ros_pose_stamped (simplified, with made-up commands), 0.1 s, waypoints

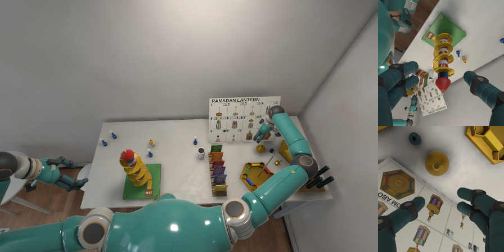R 529 -513 132, 4 4 -100, -65 76 0, 45, tips 0 -32 145, 12 31 146, -12 31 147. L 236 322 440, 24 -35 -91, 82 57 0, 64, tips 0 41 145, 12 -40 146, -12 -40 147. Base. Camera -51 -72 1112, 57 -2 -82, -6 -100 -1
right_pose: {position: {x: 0.5290, y: -0.5132, z: 0.1319}, orientation: {x: -0.349, y: 0.937, z: 0.010, w: 0.026}}
right_gripper: {position: 0.0453}
right_thumb: {thumb_x: 0.0000, thumb_y: -0.0315, thumb_z: 0.1454}
right_index: {index_x: 0.0115, index_y: 0.0308, index_z: 0.1464}
right_middle: {middle_x: -0.0115, middle_y: 0.0310, middle_z: 0.1469}
left_pose: {position: {x: 0.2357, y: 0.3219, z: 0.4401}, orientation: {x: 0.450, y: 0.866, z: -0.101, w: 0.192}}
left_gripper: {position: 0.0643}
left_thumb: {thumb_x: 0.0000, thumb_y: 0.0414, thumb_z: 0.1452}
left_index: {index_x: 0.0115, index_y: -0.0400, index_z: 0.1463}
left_middle: {middle_x: -0.0115, middle_y: -0.0400, middle_z: 0.1465}
base: {forward: 0.0000, left: 0.0000, turn_left: 0.000}

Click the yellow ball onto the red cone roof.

right_pose: {position: {x: 0.5290, y: -0.5131, z: 0.1320}, orientation: {x: -0.349, y: 0.936, z: 0.009, w: 0.029}}
right_gripper: {position: 0.0452}
right_thumb: {thumb_x: 0.0000, thumb_y: -0.0313, thumb_z: 0.1454}
right_index: {index_x: 0.0115, index_y: 0.0306, index_z: 0.1464}
right_middle: {middle_x: -0.0115, middle_y: 0.0308, middle_z: 0.1469}
left_pose: {position: {x: 0.2361, y: 0.3207, z: 0.4406}, orientation: {x: 0.451, y: 0.866, z: -0.101, w: 0.190}}
left_gripper: {position: 0.0653}
left_thumb: {thumb_x: 0.0000, thumb_y: 0.0417, thumb_z: 0.1452}
left_middle: {middle_x: -0.0115, middle_y: -0.0410, middle_z: 0.1465}
base: {forward: 0.0096, left: -0.0330, turn_left: 0.000}
